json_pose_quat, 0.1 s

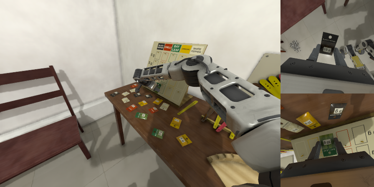R 622 -382 88, 20 -71 -68, 97 24 4, 45. L 345 330 141, 26 0 -97, -49 -86 -13, 44. Base. Camera 122 -37 421, 77 -35 -53, -41 -91 0
{"right": {"position": [0.622, -0.382, 0.088], "rotation": [0.328, 0.572, 0.715, -0.232], "gripper": 0.045}, "left": {"position": [0.345, 0.330, 0.141], "rotation": [0.035, -0.956, 0.264, -0.125], "gripper": 0.044}, "base": [0.000, 0.000, 0.000]}

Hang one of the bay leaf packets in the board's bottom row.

{"right": {"position": [0.625, -0.402, 0.081], "rotation": [0.337, 0.553, 0.717, -0.256], "gripper": 0.041}, "left": {"gripper": 0.041}}
